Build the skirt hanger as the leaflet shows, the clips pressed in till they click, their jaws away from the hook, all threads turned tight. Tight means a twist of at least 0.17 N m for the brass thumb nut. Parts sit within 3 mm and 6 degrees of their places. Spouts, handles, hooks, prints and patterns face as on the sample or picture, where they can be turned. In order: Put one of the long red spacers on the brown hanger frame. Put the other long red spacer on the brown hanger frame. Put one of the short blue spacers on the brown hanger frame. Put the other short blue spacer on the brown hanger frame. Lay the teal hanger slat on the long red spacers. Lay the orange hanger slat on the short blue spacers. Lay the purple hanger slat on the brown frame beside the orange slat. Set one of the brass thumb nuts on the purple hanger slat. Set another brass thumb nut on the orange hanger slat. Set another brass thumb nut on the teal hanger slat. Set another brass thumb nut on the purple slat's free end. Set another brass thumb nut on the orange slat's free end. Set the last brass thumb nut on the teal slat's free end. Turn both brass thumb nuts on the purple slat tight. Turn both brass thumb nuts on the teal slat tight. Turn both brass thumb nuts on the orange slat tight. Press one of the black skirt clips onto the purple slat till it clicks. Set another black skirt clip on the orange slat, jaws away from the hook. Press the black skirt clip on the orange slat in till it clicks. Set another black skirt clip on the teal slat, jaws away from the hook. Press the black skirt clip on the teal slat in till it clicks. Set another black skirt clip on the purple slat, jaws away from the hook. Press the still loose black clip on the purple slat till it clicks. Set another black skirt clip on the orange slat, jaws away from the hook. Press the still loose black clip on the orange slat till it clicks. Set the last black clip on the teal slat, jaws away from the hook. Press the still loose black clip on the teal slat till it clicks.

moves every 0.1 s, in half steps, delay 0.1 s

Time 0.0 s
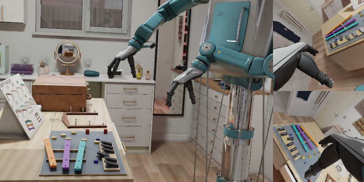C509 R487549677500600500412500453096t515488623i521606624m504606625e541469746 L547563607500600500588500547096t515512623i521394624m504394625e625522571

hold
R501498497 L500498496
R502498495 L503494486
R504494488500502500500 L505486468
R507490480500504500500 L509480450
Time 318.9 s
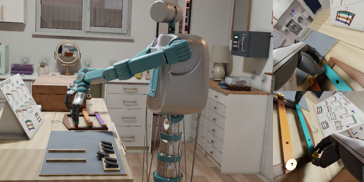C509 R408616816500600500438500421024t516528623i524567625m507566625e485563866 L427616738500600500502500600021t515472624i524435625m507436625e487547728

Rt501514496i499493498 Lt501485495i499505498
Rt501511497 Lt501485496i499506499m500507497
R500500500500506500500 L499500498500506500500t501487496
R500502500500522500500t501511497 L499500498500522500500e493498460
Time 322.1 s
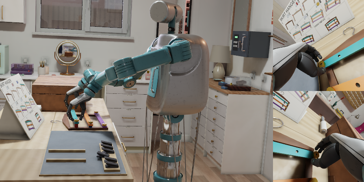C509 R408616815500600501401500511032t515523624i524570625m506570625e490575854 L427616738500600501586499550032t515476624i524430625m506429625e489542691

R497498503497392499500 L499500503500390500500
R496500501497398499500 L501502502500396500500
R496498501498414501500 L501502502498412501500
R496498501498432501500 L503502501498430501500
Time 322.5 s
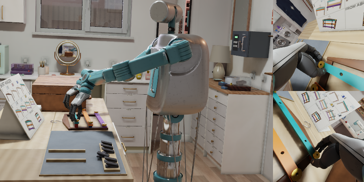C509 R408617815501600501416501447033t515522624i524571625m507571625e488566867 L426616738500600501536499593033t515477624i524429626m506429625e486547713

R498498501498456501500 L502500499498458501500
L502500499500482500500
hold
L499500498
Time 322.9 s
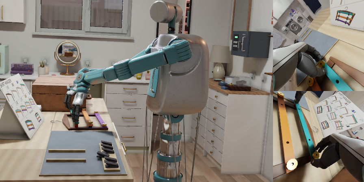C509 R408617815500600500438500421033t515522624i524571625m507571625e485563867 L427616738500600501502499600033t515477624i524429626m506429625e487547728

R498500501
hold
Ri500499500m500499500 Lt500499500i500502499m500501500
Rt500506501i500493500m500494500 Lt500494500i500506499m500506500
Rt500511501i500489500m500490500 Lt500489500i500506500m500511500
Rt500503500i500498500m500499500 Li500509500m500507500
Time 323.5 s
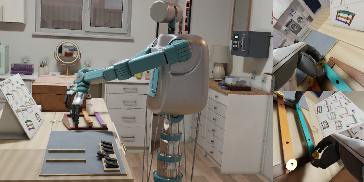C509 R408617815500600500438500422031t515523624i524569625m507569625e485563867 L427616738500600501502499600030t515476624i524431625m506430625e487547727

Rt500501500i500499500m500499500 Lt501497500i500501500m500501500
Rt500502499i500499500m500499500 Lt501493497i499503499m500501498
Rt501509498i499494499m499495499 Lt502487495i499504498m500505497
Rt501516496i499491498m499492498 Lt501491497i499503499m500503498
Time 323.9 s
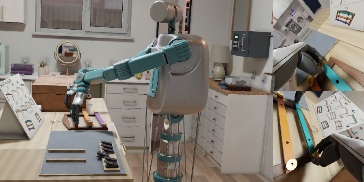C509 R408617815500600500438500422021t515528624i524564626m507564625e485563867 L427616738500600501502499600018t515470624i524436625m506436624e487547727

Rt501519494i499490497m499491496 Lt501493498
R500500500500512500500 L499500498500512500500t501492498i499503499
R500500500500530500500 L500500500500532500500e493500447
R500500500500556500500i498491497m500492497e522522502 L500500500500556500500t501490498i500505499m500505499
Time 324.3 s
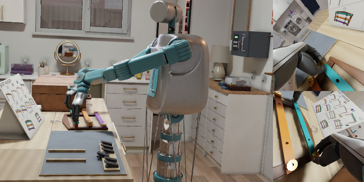C509 R408617815500600500436500423016t516531624i524562625m506563625e485563867 L427616738500600501505499600018t515469623i523436625m506436624e487547726

R500500500500580500500 L500500500500580500500t500488497i500506499
R500500500500594500500 L500500500500594500500t500486496i499507498m500506498
R500500500500600500500 L502502499499600498500i499507498m499506498e506480395
R500500500500602500500 L502502499499602498500t500485495i498509497m499508497
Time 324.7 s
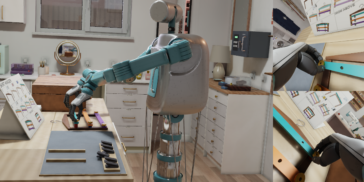C509 R408617815500600500404500473016t514531624i524561625m506563625e490569866 L427616738500600500561500579016t516468624i524437625m507437624e487546707

R500500500500604500500 L503502501501602497500i499508498
R498500501500602500500 L503502501502602499500m500507498e518470418
R498500501503602501500 L503502501502602499500
R498500501502602499500 L503502501499602498500
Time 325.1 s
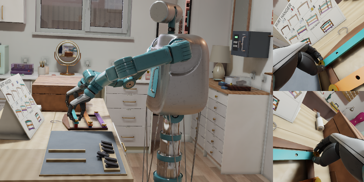C509 R408617815500600499410501544016t514531624i524561625m506563625e489575851 L427616738500600500598500519015t516468623i524437625m506437625e489541688

R500498500502602499500 L503504503499604498500e509458462
R500498500502588499500 L503504503501590497500
R499498498501566502500 L503504501502568499500
R499498498501538502500t504517495m500491496 L501502502502540499500
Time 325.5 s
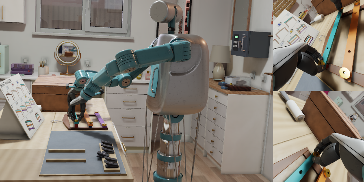C509 R408617815500600500457500590016t514531624i524561625m506563625e483571831 L427616738500600500589500455015t515467623i524437625m506437625e491532680

R499498498500516500500
L501502502500504500500t499486496i498508497m500508497
hold
hold
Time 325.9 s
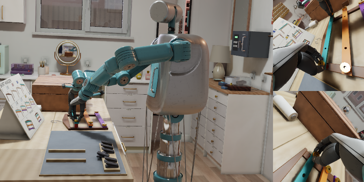C509 R408617815500600500468500595016t515532624i524561625m507563625e481568826 L427616738500600500583500444015t514468623i524438625m506437625e490529681

hold
R500498500500492500500t502512496i499494498m499493497 L501502502500494500500t501490497i499505499m500506498
R502498499500482500500t500503499i500498499m500498499 L501502502500486500500t500497499i500501499m500502499
R500498500500464500500t500499500i500501500m500501500 L501502502500468500500t500501500i500499500m500499500
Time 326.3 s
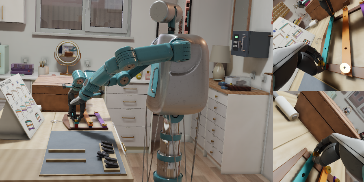C509 R408617815500600500464500593016t515531624i524561625m506563625e481568826 L427616738500600500584500446016t514468624i524438625m506437625e490529681

R500498500500442500500t500499500i500501500m500502500 L499502503500448500500t500501500i500499500m500499500
R501496502500416500500t500498500i500501500m500502500e531530589 L498500501500424500500t501502500i500498500m500498500e502536512
R503498501500398500500t499498500i500502500m500502500 L497496499501408502500t501502500i500497500m500498500
R503502501500390500500t499494500i500507500m500506500 L496496501501402502500t501507500i500494500m500494500e487530545
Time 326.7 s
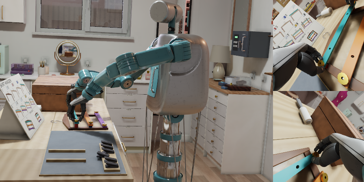C509 R408616815500600500432500574021t516529624i524563625m506566625e486574837 L428616738501600500597499477020t513470624i524435625m506435625e492536681

R503504501500392500500i500507500 L496498501501400502500t501506500i500494500
R501502502498410501500 L496498501501400502500m501496500
R499502503497434499500 L498500501501400502500e480524584
R500502500497464499500i500501500 L500500500498400501500
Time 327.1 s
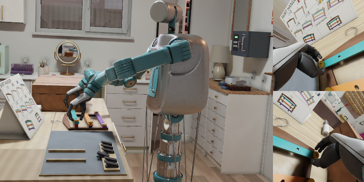C509 R408616815500600501400499503032t515523624i524570625m506571625e491574857 L427616738500600501584499554032t514476624i524429625m506429625e489542692

R500500500498486501500 L501500502498404501500t501501501i500500501
R500500500 L501502502500420500500
L503502501500442500500
L502502499500468500500
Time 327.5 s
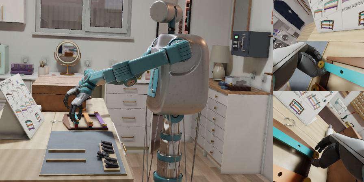C509 R408616815499600500400499492033t515523624i524571625m506572625e491573861 L427616738500600501537500593034t515478624i524429626m507429625e486547711

hold
hold
hold
Rt501505500i500494500m500494500 Lt500494500i500506500m500505500
Rt501510500i500489500m500489500 Lm500511500
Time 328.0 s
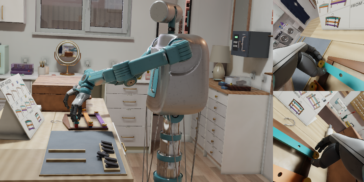C509 R408616815499600500400499493033t515523624i524571625m506572625e491573861 L427616738500600501528500596034t515478625i524429626m507429625e486547715

Rt501504499i499498499m500498499 Lt500494500i500506500
Rt500500501i499498500m500499500 Lt500495500i500506500m500505500
Rt500499500i500499500m500499500 Lt500499500i500503500
Rt500506498i500494499m500494499 Lt500495498i499503499m500502499
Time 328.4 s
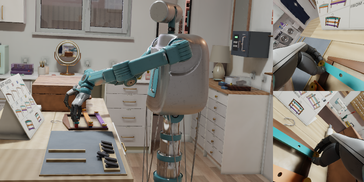C509 R408617815500600500400499493021t515529624i524565625m507566625e491573861 L427616738500600500529500596021t515472625i524435626m507438625e486547715

Rt501514496i499492498m500492497 Lt501490497i499503498m500504498
Rt501517494i498491497m499491496 Lt501487496i499505498m499506497
Rt501516496
Ri499492498 Li499505499m499506498
R500498500500510500500t502515496 L500498500500510500500m500506498
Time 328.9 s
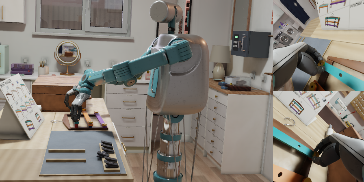C509 R408617815500600500400500493016t515531624i523562625m506563624e491573861 L427616738500600501529500596017t515470624i524438625m506438625e486547715

R500500500500526500500 L498498501500528500500
R500500500502548499500 L498498501500554500500i499506498e500486442
R500500500500572500500 L498500501500582500500
R499500498500588500500e480508424 L502500499499600498500
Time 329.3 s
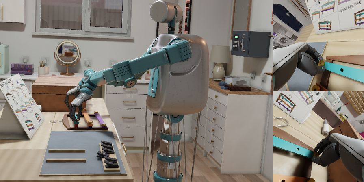C509 R408617815500600500401500517016t515531624i524562625m506563624e491574857 L427616738500600500554500584017t516470624i524437625m506439625e486546709

R499500498500594500500 L503500501499606498500e513472403
R499500498502594499500 L503500501499606498500t500487496i499507498m500506498
R499500498500594500500 L501500502501606497500t500485496i499508498m500507498e520468422
R501500497500584500500 L503500501501606497500t500483495i499509497m500508497
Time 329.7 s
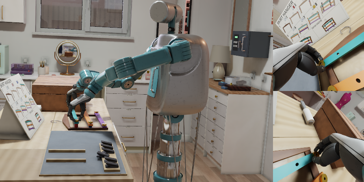C509 R408617815500600500427500568016t515531624i524561625m506563624e487575840 L427616738500600499594500533016t516470624i524437625m506439625e489541690

R501500497502564499500 L503502503501608497500e511460455
R501500497502540499500 L503502503502596499500
L501502502502572499500
L501500502502544499500
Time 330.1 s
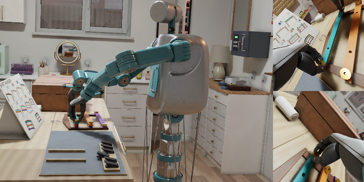C509 R408617815500600500467500594016t514532624i524562625m506563625e481569827 L427616738500600500590500456016t515469624i524438625m507439625e491533680

L499500503500520500500e493480509
hold
hold
hold
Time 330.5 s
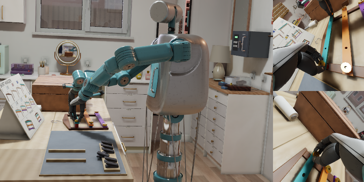C509 R408617815500600500467500594015t514532624i524562625m506563625e481568826 L427616738500600500583500444016t515470624i524438625m507439625e490529681

R502500499500494500500t502507498i499496499m500496499 L501500502500494500500t501491498i499504499m500504499
R502500499500486500500t500501500i500499500m500499500 L501500502500484500500t500499500i500501500m500501500
R500498500500468500500t500499500i500501500m500501500 L501500502500464500500t500501500i500499500m500499500
R500498500499448498500t500498500i500501500m500502500 L501500502500442500500t500501500i500498500m500498500
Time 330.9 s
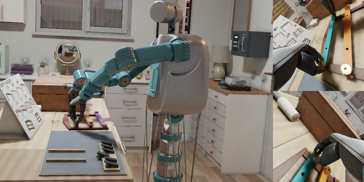C509 R408617815500600501461499592017t515531624i525563626m506564625e482570827 L427616738500600500587500450018t514471625i524438625m507439625e490530681

R500498500499426498500t500498500i500502500 L500498500501418502500t501501500i500497500e502540512
R500498500500410500500t500497500i500503500m500502500e531522593 L497496499501398502500t501502500i500497500m500498500
R501500502500402500500t500494500i500507500m500506500 L498496501501390502500t501505500i500494500m500492499
R501500502498400501500t500494500 L498496501499388503500i500494500m500491499
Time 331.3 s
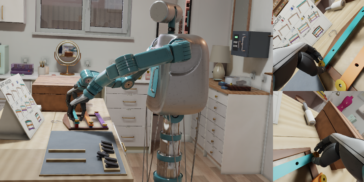C509 R408616815500600501424500565022t515529624i525565626m506566625e487575841 L427616738501600501600499499022t515473624i524435625m507436626e491537683

R501500502497398499500i499505500m501503500 L499498498499388503500m500494500e479530587
R501500502499398498500 L499500498498388501500t500502500
R499502503500400500500 L500500500498390501500m500501500
R499502503498404501500 L500502500498394501500
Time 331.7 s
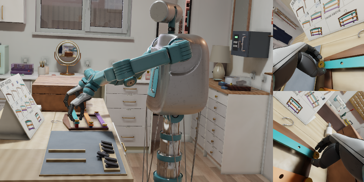C509 R409616815501600501401501488033t515523624i524571626m506571625e491573859 L427616738500600501564499577034t515477624i524429625m507428625e487544700

R497500503496420501500 L502502499498412501500
R497498503497442499500 L504502499498434501500
R496498501497470499500 L502500499498464501500
R498500501500488500500 L502500499
